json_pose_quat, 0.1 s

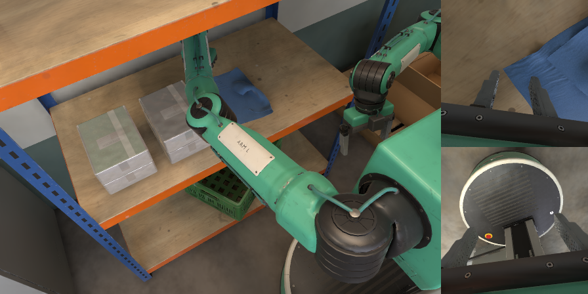R 283 -69 688, -25 -1 -97, -20 -98 7, 110. L 826 155 638, 5 -6 -100, -75 -67 0, 43. Camera 5 480 1412, 54 -23 -81, -49 -87 -7
{"right": {"position": [0.283, -0.069, 0.688], "rotation": [0.020, 0.986, -0.104, -0.126], "gripper": 0.110}, "left": {"position": [0.826, 0.155, 0.638], "rotation": [0.015, 0.912, -0.408, 0.036], "gripper": 0.043}}

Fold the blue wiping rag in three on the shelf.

{"left": {"position": [0.829, 0.159, 0.627], "rotation": [0.011, 0.902, -0.431, 0.028]}}
